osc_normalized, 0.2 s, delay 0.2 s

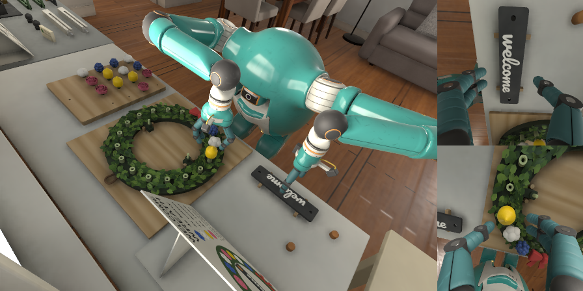R 447 73 875, 0 1 -100, 37 -93 -1, 54, tips 0 -36 146, 12 35 147, -12 36 147. L 339 319 844, -1 0 -100, 100 2 -1, 80, tips 0 49 146, 12 -48 147, -12 -48 147. Base. Camera 855 368 1413, -57 -37 -74, -68 71 16

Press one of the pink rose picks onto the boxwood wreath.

[-0.034, -0.300, 0.024, 0.007, -0.008, 0.093, -0.02, 0.000, 0.000, 0.000, 0.000, 0.000, 0.000, 0.000, 0.000, 0.000, 0.000, 0.000, 0.000, 0.000, 0.000, 0.000, -0.27, 0.000, 0.000, 0.000, 0.000, 0.000, 0.000, 0.000, 0.000, 0.000, 0.000, 0.000, 0.000]
